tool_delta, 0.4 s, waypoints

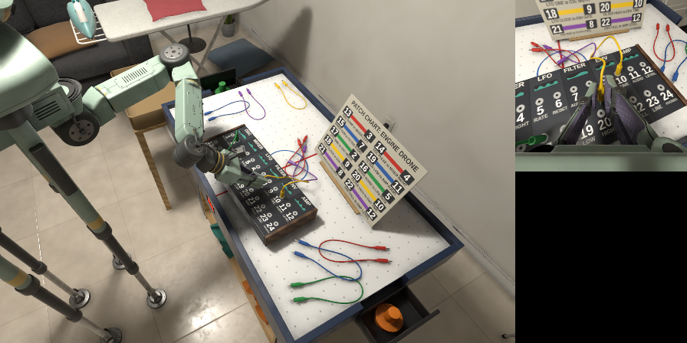R 7 798 607, 76 64 12, 15 0 -99, 11. Base. Camera 1660, 0 78 63, 100 0 0

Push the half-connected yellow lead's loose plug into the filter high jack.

R487501500500500500497 B500500500
